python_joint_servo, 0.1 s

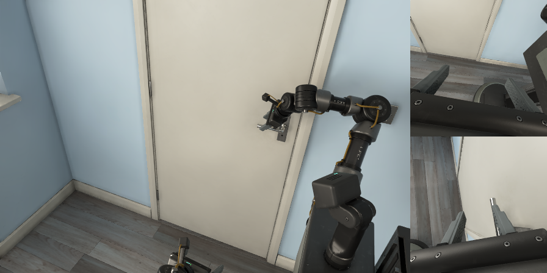R joints 18 132 3 117 -71 12 -67, 394 -591 1091, 51 -36 -78, 2 -90 43, 52. L joints 82 41 -46 129 -66 24 -82, 398 70 982, -10 -82 -56, -99 10 3, 110. Torso joints 538. Camera 193 608 1841, 30 -76 -58, -92 -39 4
right.servo_j([0.319, 2.302, 0.051, 2.035, -1.234, 0.213, -1.177])
right.gripper.move(0.052)
left.servo_j([1.423, 0.717, -0.802, 2.245, -1.151, 0.415, -1.439])
left.gripper.move(0.110)
torso.move(0.538)

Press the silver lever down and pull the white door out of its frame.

right.servo_j([0.365, 2.326, -0.063, 2.023, -1.239, 0.158, -1.245])
left.servo_j([1.424, 0.716, -0.803, 2.243, -1.151, 0.416, -1.439])
